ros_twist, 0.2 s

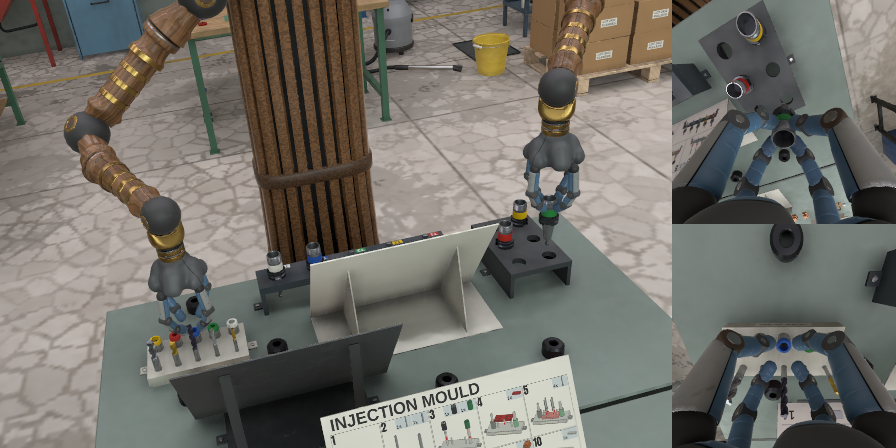R 523 -421 913, 0 1 -100, 71 71 1, 40, tips 0 -30 179, 30 0 179, 0 30 179, -30 0 179. L 562 451 1049, 1 1 -100, -35 94 0, 27, tips 0 23 177, 24 -1 178, 0 -24 177, -23 0 177. Base. Camera 1788 -272 1884, -84 14 -53, 23 97 -10

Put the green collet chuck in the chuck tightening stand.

right_twist: {linear: {x: 0.000, y: 0.000, z: 0.000}, angular: {x: 0.00, y: 0.00, z: 0.00}}
right_gripper: {position: 0.040}
right_thumb: {thumb_x: 0.000, thumb_y: 0.000, thumb_z: 0.000}
right_index: {index_x: 0.000, index_y: 0.000, index_z: 0.000}
right_middle: {middle_x: 0.000, middle_y: 0.000, middle_z: 0.000}
right_ring: {ring_x: 0.000, ring_y: 0.000, ring_z: 0.000}
left_twist: {linear: {x: -0.058, y: -0.177, z: 0.091}, angular: {x: 0.00, y: -0.01, z: 0.22}}
left_gripper: {position: 0.012}
left_thumb: {thumb_x: 0.000, thumb_y: 0.000, thumb_z: 0.000}
left_index: {index_x: 0.000, index_y: 0.000, index_z: 0.000}
left_middle: {middle_x: 0.000, middle_y: 0.000, middle_z: 0.000}
left_ring: {ring_x: 0.000, ring_y: 0.000, ring_z: 0.000}
cmd_vel: {linear: {x: 0.000, y: 0.000}, angular: {z: 0.00}}
